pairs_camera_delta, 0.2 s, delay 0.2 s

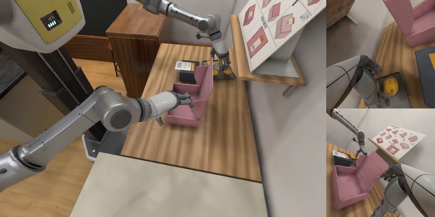R 35 10 536, 35 39 85, 79 -61 -6, 104, tips 9 -10 133, 25 113 135, 6 113 135, -12 113 131. L 320 -261 889, 15 53 84, -43 -73 54, 75, tips 11 -5 134, 25 -97 136, 7 -96 135, -11 -98 132. Base. Camera 1478, -3 -58 -81

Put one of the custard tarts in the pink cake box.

R: position x=+0 y=+0 z=+0 thumb thumb_x=+0 thumb_y=+0 thumb_z=+1 index index_x=+1 index_y=+0 index_z=+0 | L: position x=-2 y=+10 z=+11 rotation rx=-0.9 ry=+0.5 rz=-0.3 grip=+1 thumb thumb_x=+0 thumb_y=+0 thumb_z=+1 index index_x=+0 index_y=+0 index_z=+0 middle middle_x=+0 middle_y=+0 middle_z=+0 ring ring_x=+0 ring_y=+0 ring_z=+0 | base forward=+0 left=+0 turn_left=+0.0
